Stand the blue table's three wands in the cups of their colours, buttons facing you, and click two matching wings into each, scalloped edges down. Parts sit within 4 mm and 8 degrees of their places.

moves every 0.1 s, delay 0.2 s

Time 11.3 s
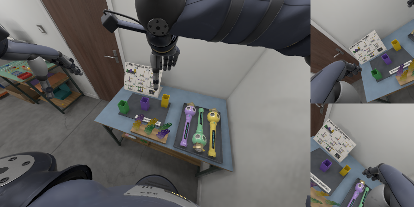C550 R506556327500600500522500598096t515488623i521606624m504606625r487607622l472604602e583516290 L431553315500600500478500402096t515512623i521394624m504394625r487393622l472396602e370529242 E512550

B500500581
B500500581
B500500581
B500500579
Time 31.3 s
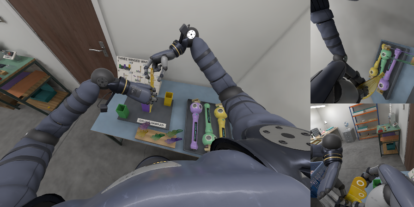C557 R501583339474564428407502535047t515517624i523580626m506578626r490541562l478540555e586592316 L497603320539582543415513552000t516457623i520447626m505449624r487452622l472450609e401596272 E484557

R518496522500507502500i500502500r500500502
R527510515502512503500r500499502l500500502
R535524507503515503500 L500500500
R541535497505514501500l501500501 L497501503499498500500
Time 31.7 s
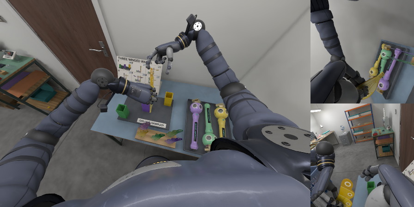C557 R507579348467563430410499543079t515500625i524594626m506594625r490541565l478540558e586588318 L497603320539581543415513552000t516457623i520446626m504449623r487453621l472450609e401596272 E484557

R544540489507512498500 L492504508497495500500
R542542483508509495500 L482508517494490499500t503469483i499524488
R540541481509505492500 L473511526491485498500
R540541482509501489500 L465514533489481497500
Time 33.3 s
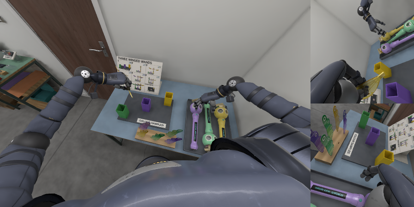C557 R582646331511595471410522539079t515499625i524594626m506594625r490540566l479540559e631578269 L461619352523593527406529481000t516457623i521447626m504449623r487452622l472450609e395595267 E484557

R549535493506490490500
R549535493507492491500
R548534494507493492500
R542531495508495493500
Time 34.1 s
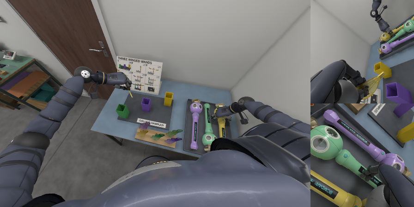C557 R624677326539592495411539524079t515499625i524594626m506594625r490540566l479540559e631583259 L461619352523593527406529481000t516458623i521447626m504449623r488453622l472450609e395595267 E484557

hold
hold
L500500500
R500500500t500503500i500496500m500496500
R501503500t500504500m500495500
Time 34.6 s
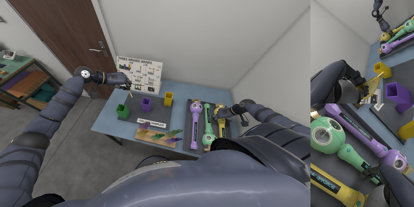C557 R627679326540591498412540525079t515499625i524594626m506594625r490540566l479540559e630584257 L461619352523593527406529481000t516458623i521447626m504449623r488453622l472450609e395595267 E484557

R503507500t500504500i500496500m500495500
R505513500t500504500i500495500m500495500
R507518499t500504500m500495500
R509520500500500499500t500504500i500495500m500495500
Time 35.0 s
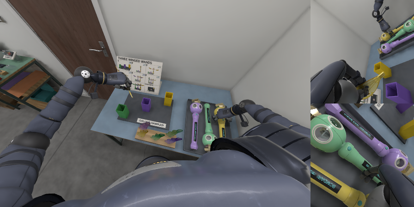C557 R628681326540591497412540525071t515503625i524589625m506589625r490540566l479540559e630586258 L461619352523593527406529481000t516458623i521447626m504449623r488453622l472450609e395595267 E484557

R509520500t500504500i500495500m500495500
R507515500t500504500i500495500m500495500 Lm500506497r501506497
R504510499t500504500i500495500m500495500
Rt500504500i500495500m500495500
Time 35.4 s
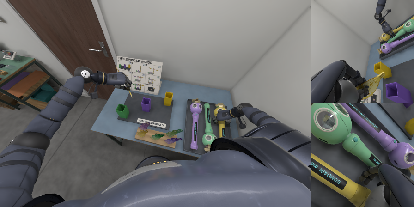C557 R631689326541591497412540525059t515508625i524583625m506582625r490540566l479540559e626592260 L461619352523593527406529481000t516458623i521447626m504449623r488453622l472450609e395595267 E484557

Rt500504500i500495500m500495500
Rt500504500i500495500m500495500
R500500500t500504500i500495500m500495500
Rt500504500i500495500m500495500
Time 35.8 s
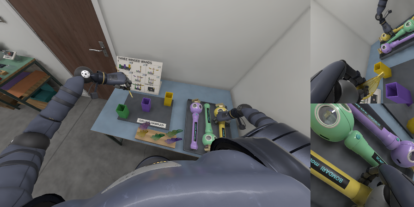C557 R632691326541591497412540525048t515513625i524577626m506576625r490540566l479540559e625594260 L461619352523593527406529481000t516458623i521447626m504449623r488453622l472450609e395595267 E484557

Rt499500500i500495500m501500500
Ri500495500
Ri500495500
Rt501509499i500497499m499496499
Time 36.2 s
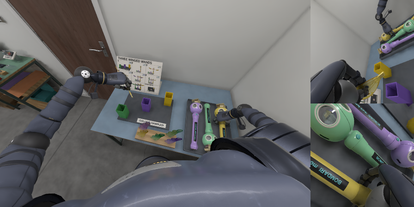C557 R632691326541591497412540525043t515514625i524570626m507574626r490540566l479540559e625594260 L461619352523593527406529481000t516458623i521447626m504449623r488453622l472450609e395595267 E484557

Rt502524495i499491497m499489496r500500498l500500498
Rt503537490i498484495m499483494r500500497
Rt503538488i498481494m499481493r500500497l500500497 Lt501471485i497525487
Rt503538488i497480494m499480493r500500497
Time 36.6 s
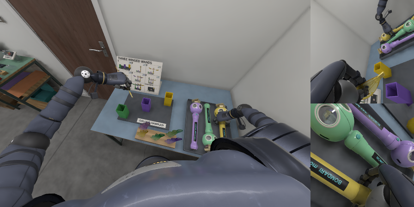C557 R632691326541591497412540525039t515517624i524569625m506572625r490540565l479540558e625594260 L461619352523593527406529481000t516458623i521447626m504449623r488453622l472450609e395595267 E484557

Rr500500497l501501498
R500499500i497480494r500500497l501501498
R500496500r500500497l500501498
R500492500
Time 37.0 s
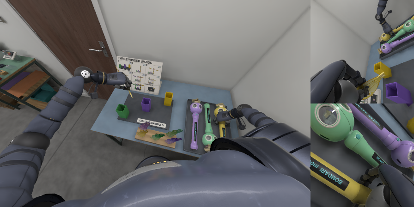C557 R632691326541591497412540525037t515518624i523569625m506572625r490540561l479540555e625594260 L461619352523593527406529481000t516458624i522447626m504449623r488453622l472450609e395595267 E484557

R500484500r500501497l500500498
R499476501500500499500
R496468505499499498500l500501498
R491463510498499498500
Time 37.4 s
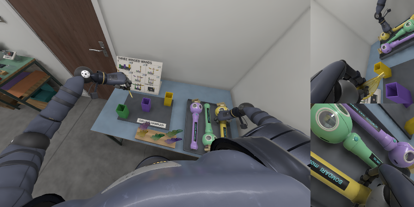C557 R632686326541591497412540525037t515518624i523569625m506572625r490541558l478541553e626591259 L461619352523593527406529481000t516458624i522447626m504449623r488453622l472450609e395595267 E484557

R483460517498500496500r500501499e511471514
R475459522498502495500e508474519
R467459525499503496500
R461459526502504496500
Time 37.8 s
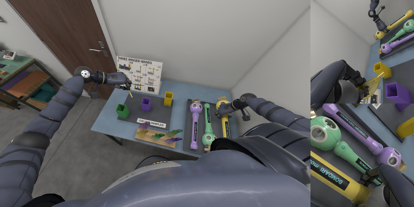C557 R627670332546589496414545523037t515518624i523569625m506572625r490542556l478542551e631580262 L461619352523593527406529481000t516458624i522447626m504449623r488453622l472450609e395595267 E484557

R457460524505506497500
R455461521507507498500
R455462519508507499500
R454461519509507499500
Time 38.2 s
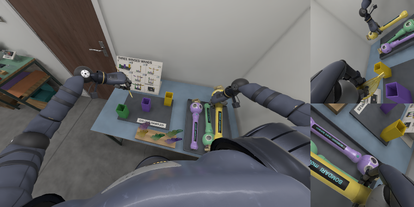C557 R610652342550586496419549532037t515518624i523569625m506572625r490542556l478542551e632573269 L461618352523593527406529481000t516458624i522447626m504449623r488453622l472450609e395595267 E484557

R453461517511507499500
R453460515512507498500
R453461514513507497500
R452462515515506495500
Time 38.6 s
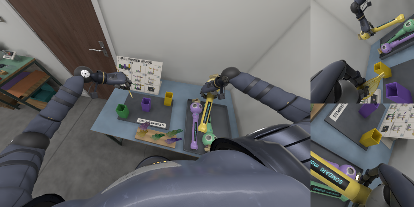C557 R592638350552586502423545545037t515518624i523569625m506572625r490542556l478542551e630575275 L461618352523593527406529481000t516458624i522447626m504449623r488453622l472450609e395595267 E484557

R450465515516505493500
R448468516518503492500
R448471517521501490500
R450474516522500488500
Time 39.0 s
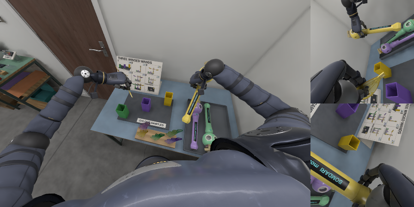C557 R569620358560578517432538563037t515518624i523569625m506572625r490542556l478542551e620587287 L461618352523593527406529481000t516458624i522447626m504449623r488453622l472450609e395595267 E484557

R454479515524499488500
R458484515525497487500
R465489514526495487500
R471493513526493488500
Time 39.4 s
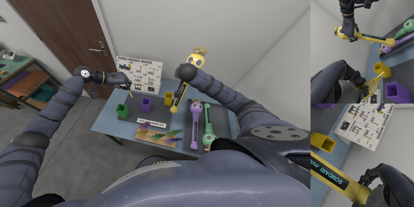C557 R549609366572557541437526574037t515518624i523569625m506572625r490542556l478542551e601597301 L461619352523593527406529481000t516458624i522447626m504449623r488453622l472450609e395595267 E484557

R475497513525491489500
R478500514524489490500
R483503514521489491500
R487504512517490493500
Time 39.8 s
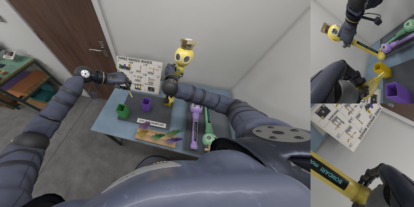C557 R535605373573524564433509573037t515518624i523569625m506572625r490542556l478542551e592601305 L461618352523593527406529481000t516458624i522447626m504449623r488453622l472450609e395595267 E484557

R491504509511492495500
R495503506506495497500
R499501503503498499500
Rt501538487i498479493r499501500
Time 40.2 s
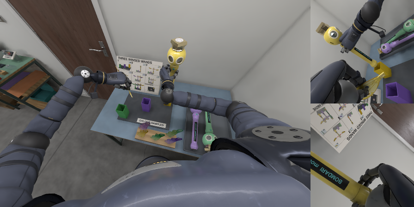C557 R530606378565502576424501565037t515518624i523569625m506572625r490542556l478542551e593602304 L461618352523593527406529481000t516458624i522447626m504449623r488453622l472450609e395595267 E484557

hold
R500499500
hold
hold
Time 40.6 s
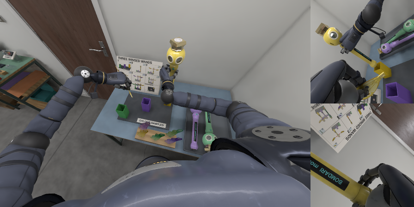C557 R529606379564500577423500564037t514518624i523569625m506572625r490543556l478542551e593602304 L461618352523593527406529481000t516458624i522447626m504449623r488453622l472450609e395595267 E484557

R500500500500499500500
R501501500500498500500
R502504500500497501500
R502508500501497501500
R502513500
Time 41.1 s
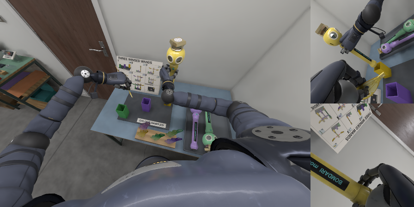C557 R530606379563500578422500563037t514518624i523569625m506572625r490543556l478542551e594602303 L461619352523593527406529481000t516458624i522447626m504449623r488453622l472450609e395595267 E484557

R501518500
R499523499
R499528499
R500535499e495507495 Lt501471485i497525486
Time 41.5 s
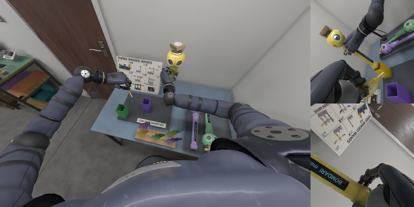C557 R530611380561500579421499561037t514518624i523569625m506572625r490543556l478542551e595603301 L461618352523593527406529481000t516458624i522447626m504449623r488453622l472450609e395595267 E484557

R500539500
R500539500
R500537499
R500528499
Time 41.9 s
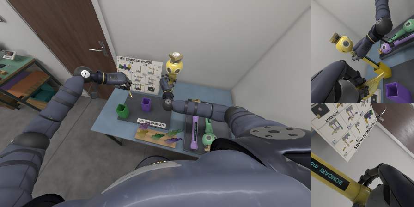C557 R530625379561500579421499561037t514518624i523569625m506572625r490543556l478542551e592607299 L461619352523593527406529481000t516458624i521448626m504450623r488453622l472450609e395595267 E484557

R500520499
R500512500
R500505500t504537488m500480492
R500501500
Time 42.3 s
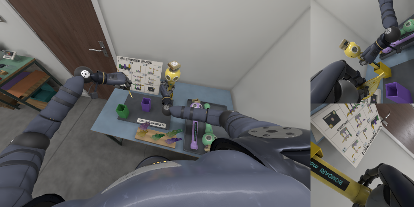C557 R530639379561500579421499561037t514518624i523569625m506572625r490543556l478542551e589611296 L461619352523593527406529481000t516458624i521448626m504450623r488453622l472450609e395595267 E484557

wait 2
Rt501520496i499489497m500489497
Rt499500500i500499500m500499500
R500499500t500499500i500502500m500501500
Rt500498500i500503500m500503500
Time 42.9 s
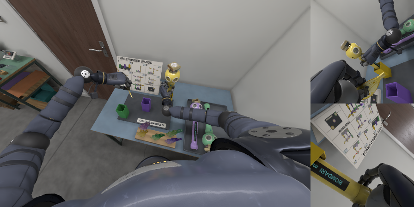C557 R530641380561500579421499561038t514518624i523569625m507572625r490543556l478542551e588612296 L461619352523593527406529481000t516458624i521448626m504450623r488453622l472450609e395595267 E484557

Rt500498500i500504500m500504500
R500500499t500495500i500509500m500508500r500499502l500499501
R499500496500498500500t501489500i500516500m500514500r500499504l500500503
R498500491500496500500i500515500l500499503
